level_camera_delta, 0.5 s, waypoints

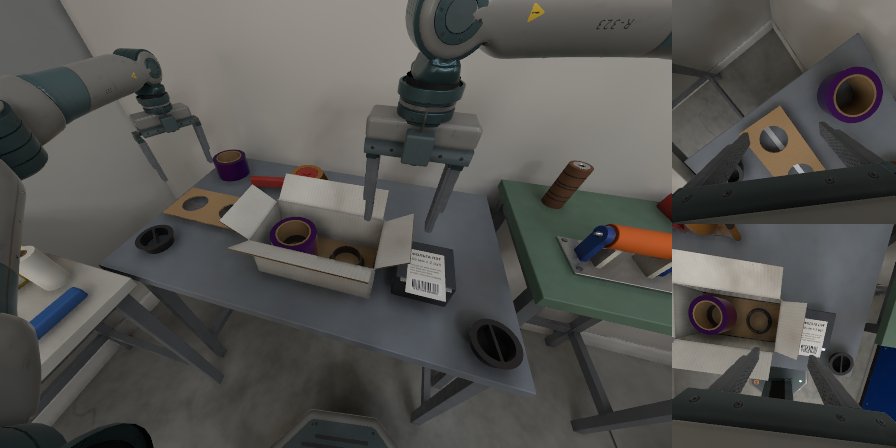R 105 274 297, 0 100 0, 96 0 -28, 88. L -452 391 646, 0 100 0, 69 0 73, 128. Base. Camera 503, 0 70 71, 100 0 0

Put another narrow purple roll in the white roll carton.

R503500500500499500500 L503498500501500501500 B499523478
